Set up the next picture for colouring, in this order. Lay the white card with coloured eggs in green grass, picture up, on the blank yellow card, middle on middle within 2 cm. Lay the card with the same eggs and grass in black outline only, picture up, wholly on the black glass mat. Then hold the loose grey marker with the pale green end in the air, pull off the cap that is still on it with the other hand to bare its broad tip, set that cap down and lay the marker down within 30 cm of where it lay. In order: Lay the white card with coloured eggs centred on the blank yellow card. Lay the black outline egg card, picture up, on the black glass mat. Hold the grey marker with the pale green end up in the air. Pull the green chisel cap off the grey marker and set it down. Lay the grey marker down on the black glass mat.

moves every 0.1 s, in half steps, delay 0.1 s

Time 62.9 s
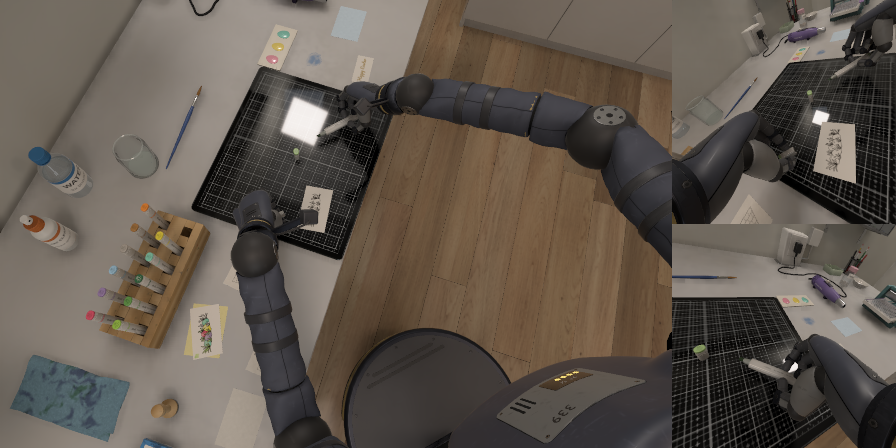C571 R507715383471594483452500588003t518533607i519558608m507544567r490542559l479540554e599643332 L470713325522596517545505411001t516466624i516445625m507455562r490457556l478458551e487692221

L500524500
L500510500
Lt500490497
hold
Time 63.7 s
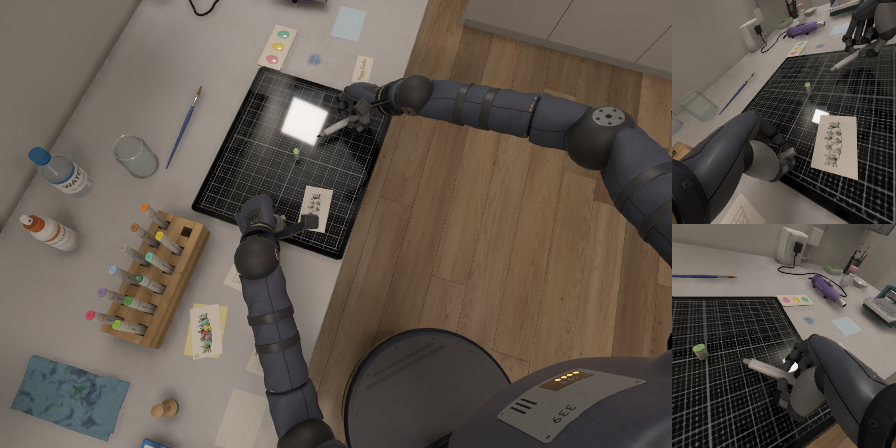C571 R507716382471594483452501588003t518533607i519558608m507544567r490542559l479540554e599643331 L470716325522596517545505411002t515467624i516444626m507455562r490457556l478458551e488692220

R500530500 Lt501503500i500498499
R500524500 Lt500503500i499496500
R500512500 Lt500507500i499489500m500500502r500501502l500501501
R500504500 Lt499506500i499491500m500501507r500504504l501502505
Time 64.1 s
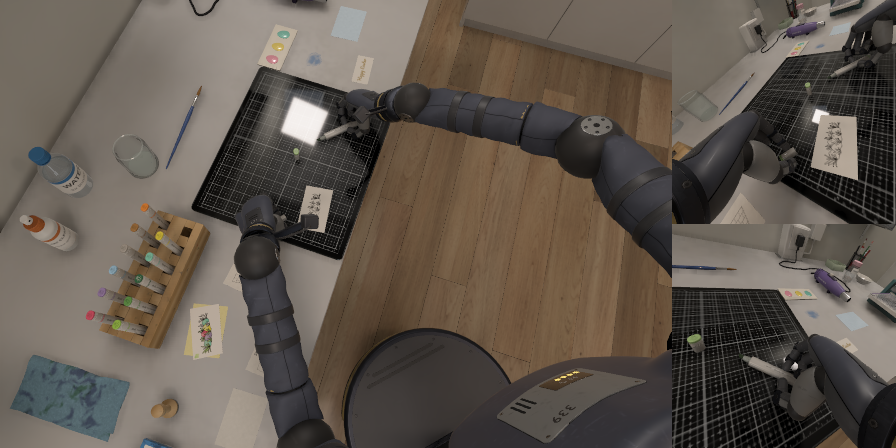C571 R507721383470594483452500588003t518533607i519558608m507544567r490542559l479540554e596647329 L470716325522596517545505411009t516472624i515439626m507455563r490457556l478458551e488692220

Lt499504500m500501505r500501505l500501503
Rm500500501r500500501l500500501 Lt500499500m500501507r500501503l501502505
Lt500499500m500500505r500499504l501501504
Rt500503498i500495497m500500499r500500499l500500499 Lt500498500m500500505l501501504
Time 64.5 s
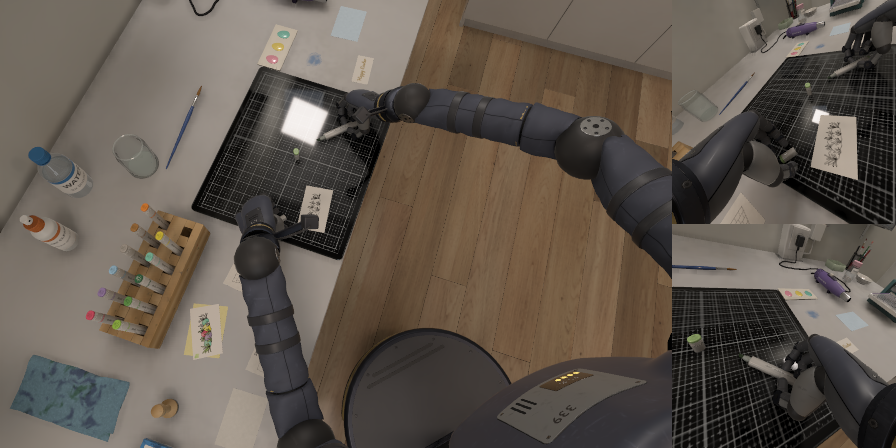C571 R507721383470594483452500588003t518533607i519558608m507544568r490542560l478540554e596647329 L470716325522596517545505411014t516474624i515433625m507457571r490459562l479461557e488692220

Rt500504498m500501498r500501498l500501498 Lr500499503l500500502
Rt501503499i501496498m500500498r500500498 Lt499500500r500500502l500500501
Rt500501500i500498500m500500501r500500501l500500501 L500492500l500500501
Rt500499500i500501500 L499482498r500501501
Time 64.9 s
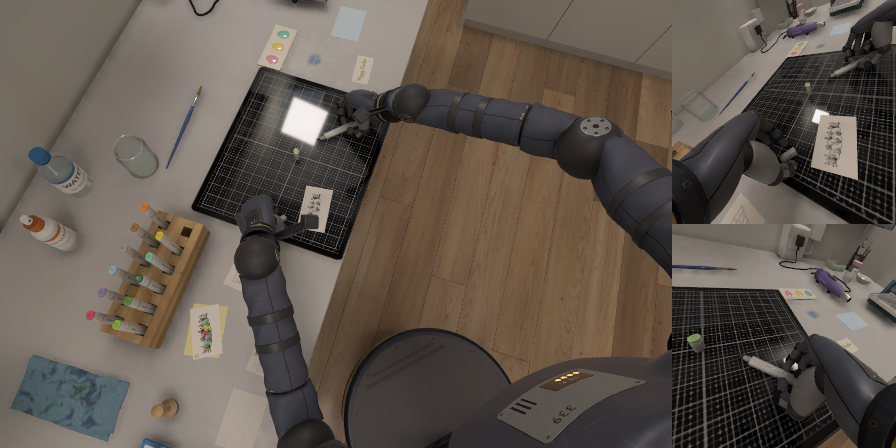C571 R507721383471594483452500588003t518533606i519558608m507544566r490542558l478541553e596647329 L470716325522596517545505411014t515473624i515433625m507457573r490459565l479461559e488692220

Rt500497501i500502500 L503462492r500501501
Rt500496500i500503500 L508446482
Rt500495500i500504500 L512432465
Rt499492499i499512500m500499503r500499503l501499502 L519426450
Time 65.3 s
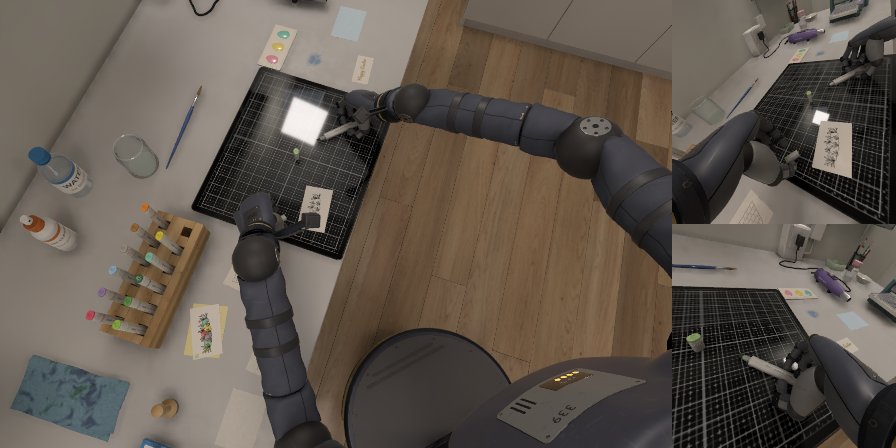C571 R507722383471594483452501588009t518529606i518561608m507544567r490542560l478541554e596647329 L472705321522596517545506411014t515474624i515433625m507457573r490460566l479461560e486692219

Rt498491499i498513499m500499505r500498503l501499504 L521426444
Rt499493500i498511499m500500505r500498503 L520432447
R500492500t500500501m500500504r500499503l500499502 L514450460
R502482499i500499500l500500502 L509468475
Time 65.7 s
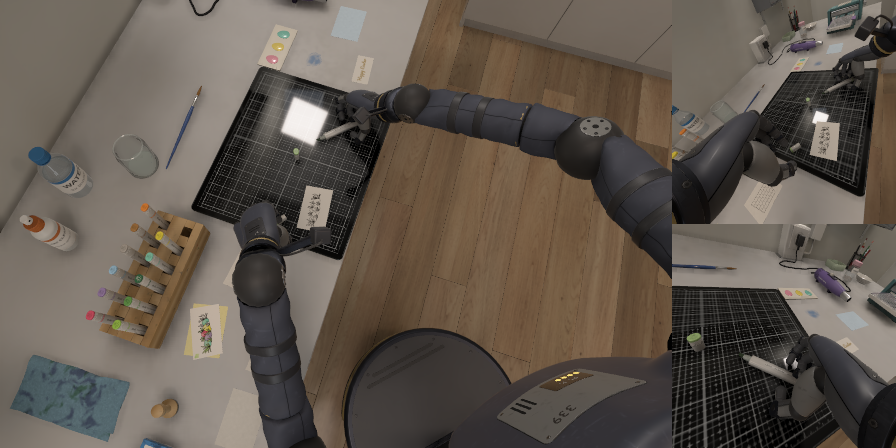C571 R507721382471594483452501588023t517521606i516575607m507543573r490540564l479539558e596647330 L476691311522596518545506411014t515474624i515433625m507457573r490460566l479461560e485692215

R508464493502500499500t500501500 L506486489
R514446482t500502499i501494499m500500498r500501499l500500499
R527432470t500500499i500500501m500501500r500500501l500500501
R535426458t500503499i500499500m500501500r500501500l501500500
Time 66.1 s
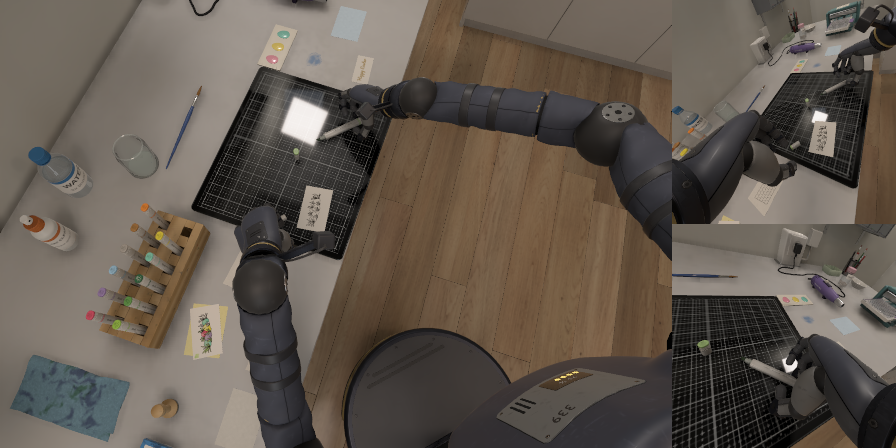C571 R510710379471594485452500588019t517523606i517571607m507543573r490540565l478539559e606640334 L476689309522596517545505411014t515474624i515433625m507457573r490460566l479461560e484692215

R538426455t500500501i500500501m500500502r500500501l500500501
R535432458t500501500i500497499m499500500
R526450468t500499500i500499500m500500501
R515470479t500499500
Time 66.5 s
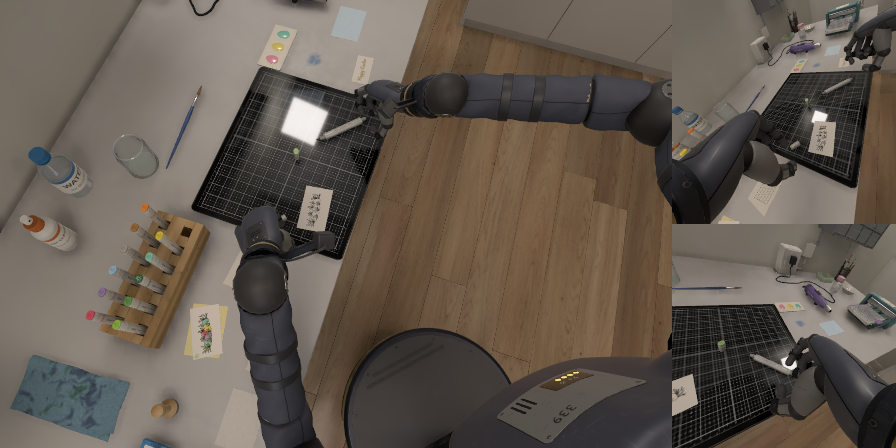C571 R517697371471594485452499588018t517524606i517570607m506544574r490540565l478539560e619633336 L477689309522596517545505411014t515474624i515433625m507457573r490460566l479461560e484692215

R507486491
hold
hold
hold
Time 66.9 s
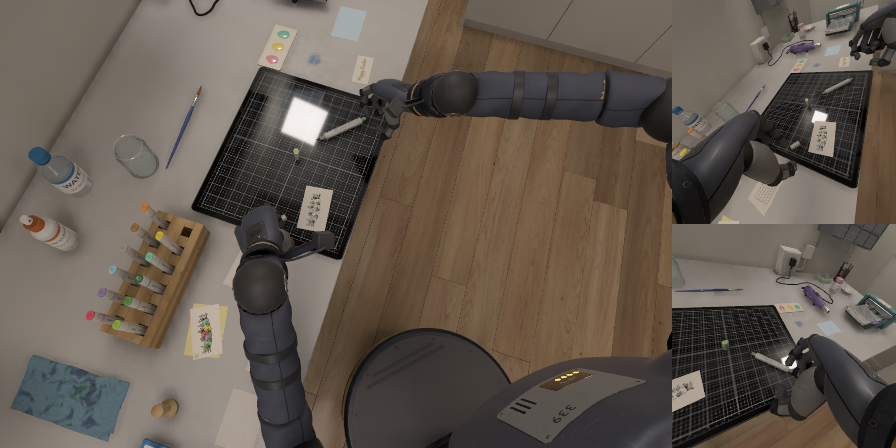C571 R518695369471594484452500588019t517523606i517570607m507544575r490540566l478539560e621632337 L476689309522596517545505411014t515474624i515433625m507457573r490460566l479461560e484692215

L499498498
hold
L500500500
hold
hold
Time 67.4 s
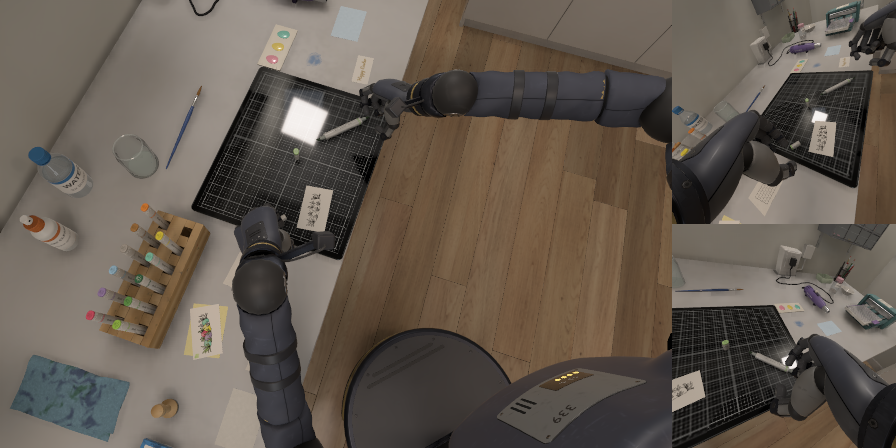C571 R518695369471594484452500588019t517523606i517570607m507544575r490540566l478539560e621632337 L476689309522596517545505411014t515474624i515433625m507457573r490460566l479461560e484692215

hold
hold
hold
hold
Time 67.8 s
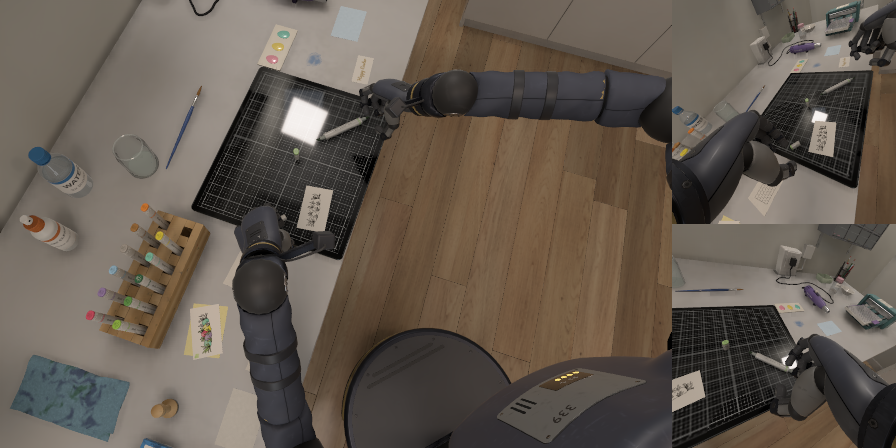C571 R518695369471594484452500588019t517523606i517570607m507544575r490540566l478539560e621632337 L476689309522596517545505411014t515474624i515433625m507457573r490460566l479461560e484692215

hold
hold
hold
hold
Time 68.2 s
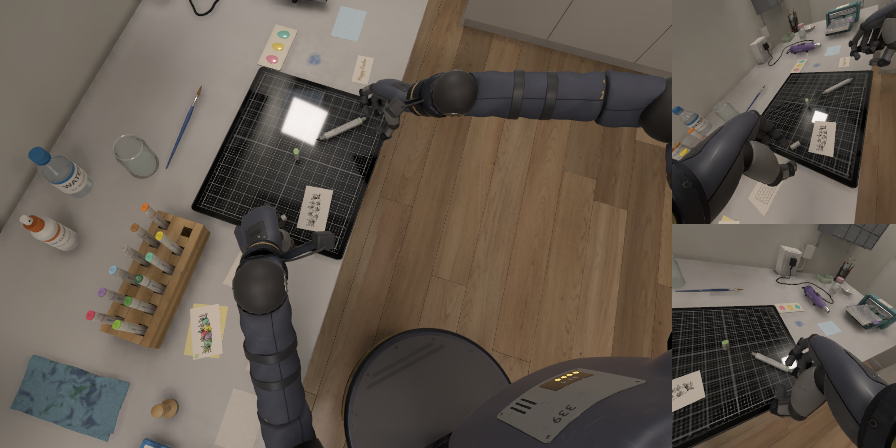C571 R518695369471594484452500588019t517523606i517570607m507544575r490540566l478539560e621632337 L476689309522596517545505411014t515474624i515433625m507457573r490460566l479461560e484692215

done
